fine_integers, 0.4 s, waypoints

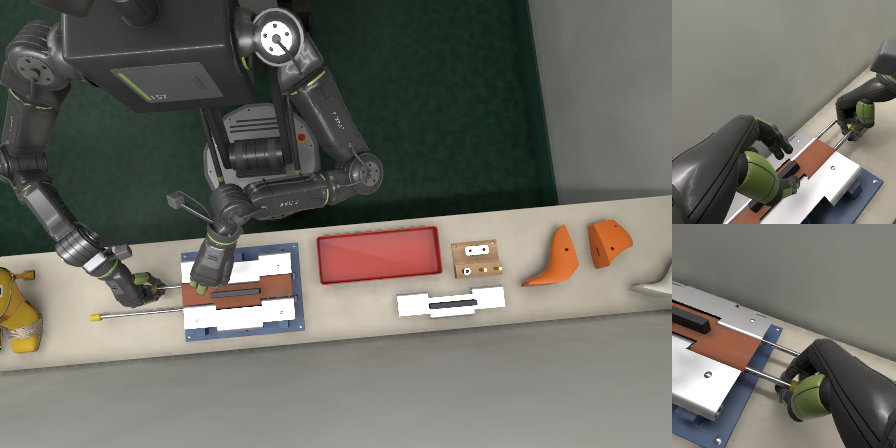R 500 -155 893, -1 40 -92, 100 0 -1, 0, tips 11 44 120, 18 48 122, 6 45 63, -10 42 57, -21 41 52. L 472 -1 1008, 17 -29 -94, -90 35 -27, 29, tips 15 -25 125, 24 -69 126, 7 -69 125, -10 -40 66, -21 -39 60. Base. Camera 471 294 1861, -9 1 -100, 9 100 0
50039,-15518,89286,-19902,-19930,-4098,0,1111,4433,12049,1792,4833,12163,645,4522,6307,-969,4191,5724,-2150,4101,5230,47203,-122,100812,17021,-25587,5297,2902,1479,-2480,12456,2369,-6877,12586,656,-6887,12530,-971,-4028,6619,-2128,-3922,5965,0,0,0

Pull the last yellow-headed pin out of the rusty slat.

50335,-23575,89286,-19924,-19905,-4145,0,2133,7889,9845,2498,1705,9873,641,4475,6336,-976,4246,5667,-2128,4129,5123,48670,-6274,97812,15130,-28130,2781,2909,1496,-2435,12454,2367,-6895,12585,653,-6904,12527,-981,-3971,6627,-2086,-3911,5899,-5,-46,-6
